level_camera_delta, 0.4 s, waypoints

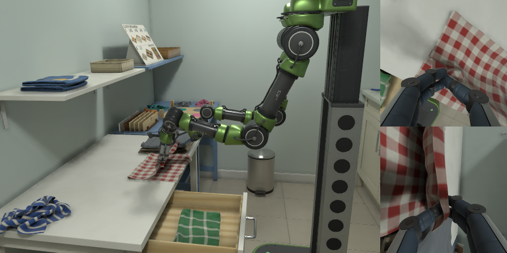R -98 559 1649, -91 41 -12, -40 -91 -6, 0, tips 0 -2 145, 12 4 147, -12 4 147. L -149 559 1426, -23 97 5, -25 -11 96, 0, tips 0 3 145, 12 -3 147, -12 -4 147. Base. Camera 1451, -1 28 96, 100 3 0

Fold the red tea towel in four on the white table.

R506505499500502498500t500526484i500481489m500478488 L505504499500500499500t500475484i500520488m500521489 B500500500
